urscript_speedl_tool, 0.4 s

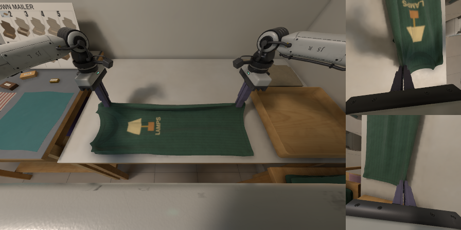R 298 444 361, 0 99 -14, 0 14 99, 4. L -296 445 362, 1 99 -14, 0 -14 -99, 4. Base. Head 0 56. Camera 1307, 0 83 56, 100 0 0

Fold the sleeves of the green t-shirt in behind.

speedl(in_tool([0.000, 0.060, 0.036, 0.09, 0.01, 0.00]), a=5) # right
rq_move(244) # right
speedl(in_tool([0.000, -0.057, 0.038, -0.09, 0.01, 0.00]), a=5) # left
rq_move(255) # left
set_base([0.000, 0.000, 0.000])
set_head([0.00, 0.00])
